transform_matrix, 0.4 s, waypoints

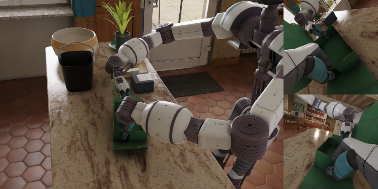R 597 -180 35, -24 40 -89, 23 91 35, 0, tips 23 46 153, 25 67 155, 9 57 77. L 691 47 46, 14 -2 -99, 19 98 0, 0, tips 20 -49 153, 26 -66 154, 9 -55 79. Base. Camera 947 1042 938, -27 -79 -55, -95 30 3
right matrix: -0.944 0.227 -0.242 0.597 0.117 0.910 0.397 -0.180 0.310 0.346 -0.885 0.035; gripper: 0.000; thumb: 0.023 0.046 0.153; index: 0.025 0.067 0.155; middle: 0.009 0.057 0.077
left matrix: -0.971 0.192 0.145 0.691 0.190 0.981 -0.025 0.047 -0.147 0.003 -0.989 0.046; gripper: 0.000; thumb: 0.020 -0.049 0.153; index: 0.026 -0.066 0.154; middle: 0.009 -0.055 0.079
base: 0.000 0.000 0.000

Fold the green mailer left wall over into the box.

right matrix: -0.933 0.237 -0.269 0.597 0.117 0.910 0.398 -0.181 0.340 0.340 -0.877 0.019; thumb: 0.022 0.054 0.151; index: 0.026 0.059 0.153; middle: 0.009 0.056 0.079
left matrix: -0.971 0.195 0.139 0.694 0.195 0.981 -0.019 0.048 -0.140 0.008 -0.990 0.042; middle: 0.009 -0.056 0.079
